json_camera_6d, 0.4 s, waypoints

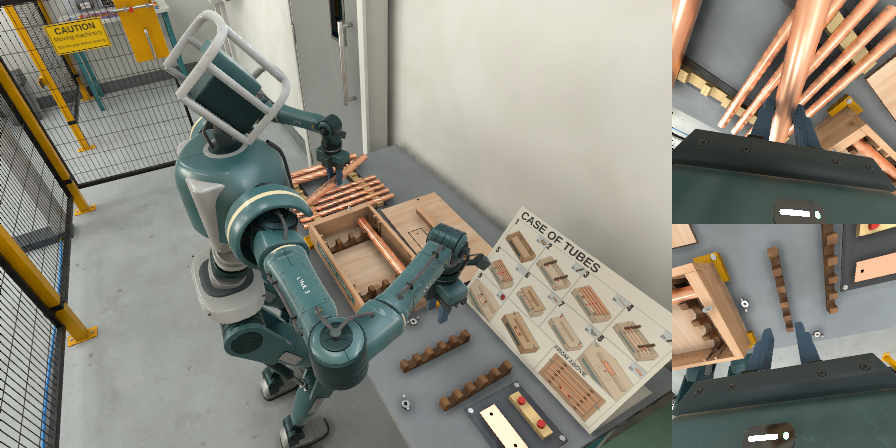R 223 192 905, 7 75 65, 43 57 -70, 31. L -2 -155 1440, 8 74 67, 78 37 -50, 27. Base. Camera 941, -8 -75 -66
{"right": {"position": [0.223, 0.192, 0.905], "rotation": [0.901, -0.329, 0.283, 0.428, 0.568, -0.702], "gripper": 0.031}, "left": {"position": [-0.002, -0.155, 1.440], "rotation": [0.620, -0.562, 0.547, 0.780, 0.369, -0.505], "gripper": 0.027}, "base": [0.000, 0.000, 0.000]}

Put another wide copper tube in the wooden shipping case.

{"right": {"position": [0.223, 0.192, 0.905], "rotation": [0.901, -0.329, 0.283, 0.428, 0.569, -0.702], "gripper": 0.031}, "left": {"position": [0.039, -0.103, 1.317], "rotation": [0.222, -0.666, 0.712, 0.971, 0.086, -0.222], "gripper": 0.017}, "base": [0.000, 0.000, 0.000]}
